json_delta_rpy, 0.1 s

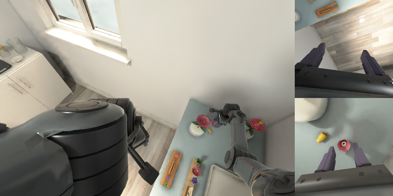R 274 -675 850, 0 0 -100, 70 -71 0, 46. L 318 -34 1364, 0 0 -100, 0 100 0, 94. Base. Camera 220 -38 1756, 47 -30 -83, -53 -85 0

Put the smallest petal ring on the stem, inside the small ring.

{"right": {"position": {"x": 0.1, "y": -0.1, "z": -4.8}}}
